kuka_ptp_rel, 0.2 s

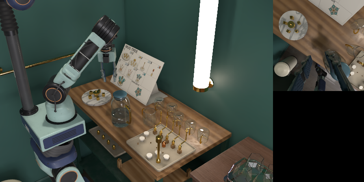R joints 41 41 84 120 -49 60 16, 411 172 1061, 8 5 -100, 77 -63 3, 46. Torso joints 425. Base. Camera -392 -1197 1894, 51 70 -51, 80 -59 -2

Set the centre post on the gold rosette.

PTP_REL {A1 12.56, A2 0.80, A3 6.53, A4 2.77, A5 0.66, A6 2.58, A7 -9.68}
